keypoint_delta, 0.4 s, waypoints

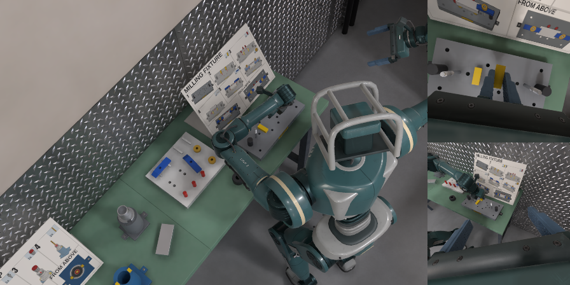R 407 1320 1080, -83 52 19, 10 -21 97, 110. L 37 1624 1040, -32 91 26, 63 0 78, 17. Base. Camera 1721, -10 87 48, 99 11 0

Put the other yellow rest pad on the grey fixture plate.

R500500500500500500500500500 L534529516494499495505500509 B500500500
